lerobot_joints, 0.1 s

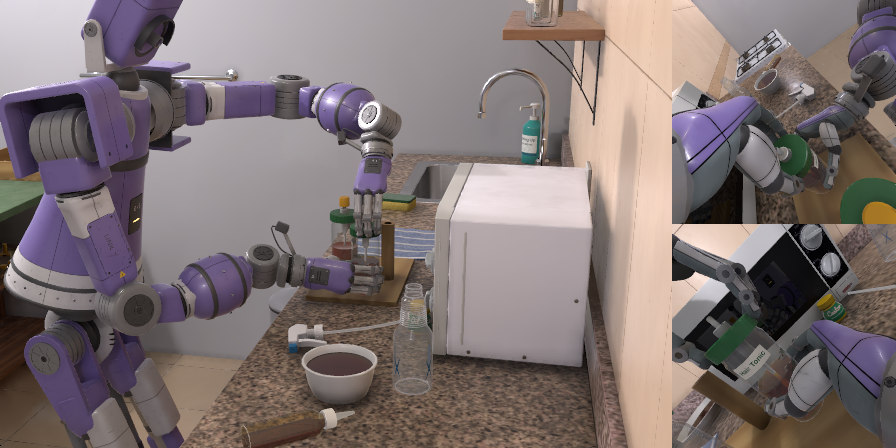R joints 23 -2 -52 90 -61 -41 150, 473 159 60, 59 78 -21, 80 -61 1, 46, tips 16 12 124, 22 73 125, 4 74 125, -13 77 122. L joints 101 53 -92 93 118 -63 -56, 467 158 154, 0 0 -100, -4 100 0, 59, tips 16 -9 125, 21 -84 126, 4 -82 126, -12 -76 122. Torso joints 511. Base. Camera 763 -1443 646, -21 93 -29, 98 21 -1
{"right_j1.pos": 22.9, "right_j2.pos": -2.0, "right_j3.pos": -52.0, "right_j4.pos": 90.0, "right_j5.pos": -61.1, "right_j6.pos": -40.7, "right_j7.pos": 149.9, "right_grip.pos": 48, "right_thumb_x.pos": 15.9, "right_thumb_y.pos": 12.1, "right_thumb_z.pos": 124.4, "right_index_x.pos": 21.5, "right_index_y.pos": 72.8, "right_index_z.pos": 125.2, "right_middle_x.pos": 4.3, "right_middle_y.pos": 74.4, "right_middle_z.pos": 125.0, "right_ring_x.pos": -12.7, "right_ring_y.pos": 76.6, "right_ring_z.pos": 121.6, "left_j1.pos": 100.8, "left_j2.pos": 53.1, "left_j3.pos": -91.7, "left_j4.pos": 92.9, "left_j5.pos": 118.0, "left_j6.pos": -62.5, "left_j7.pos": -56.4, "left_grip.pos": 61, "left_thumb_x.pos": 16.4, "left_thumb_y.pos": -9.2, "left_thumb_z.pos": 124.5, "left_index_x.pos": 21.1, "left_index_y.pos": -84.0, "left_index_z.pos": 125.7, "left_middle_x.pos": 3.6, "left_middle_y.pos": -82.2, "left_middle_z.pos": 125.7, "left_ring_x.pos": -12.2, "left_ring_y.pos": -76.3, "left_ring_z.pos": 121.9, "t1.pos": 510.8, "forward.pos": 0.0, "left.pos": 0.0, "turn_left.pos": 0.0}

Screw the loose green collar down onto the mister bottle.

{"right_j1.pos": 22.9, "right_j2.pos": -1.8, "right_j3.pos": -52.0, "right_j4.pos": 90.2, "right_j5.pos": -60.6, "right_j6.pos": -40.5, "right_j7.pos": 149.7, "right_grip.pos": 33, "right_thumb_x.pos": 17.5, "right_thumb_y.pos": 40.9, "right_thumb_z.pos": 119.1, "right_index_x.pos": 20.9, "right_index_y.pos": 58.6, "right_index_z.pos": 122.0, "right_middle_x.pos": 4.5, "right_middle_y.pos": 65.7, "right_middle_z.pos": 122.8, "right_ring_x.pos": -12.6, "right_ring_y.pos": 73.4, "right_ring_z.pos": 121.2, "left_j1.pos": 102.6, "left_j2.pos": 53.2, "left_j3.pos": -90.5, "left_j4.pos": 93.1, "left_j5.pos": 118.6, "left_j6.pos": -64.8, "left_j7.pos": -55.0, "left_grip.pos": 66, "left_thumb_x.pos": 16.4, "left_thumb_y.pos": -6.2, "left_thumb_z.pos": 124.5, "left_index_x.pos": 21.1, "left_index_y.pos": -86.0, "left_index_z.pos": 125.7, "left_middle_x.pos": 3.6, "left_middle_y.pos": -84.2, "left_middle_z.pos": 125.7, "left_ring_x.pos": -12.2, "left_ring_y.pos": -80.3, "left_ring_z.pos": 121.9, "t1.pos": 510.9, "forward.pos": 0.0, "left.pos": -0.1, "turn_left.pos": 0.0}
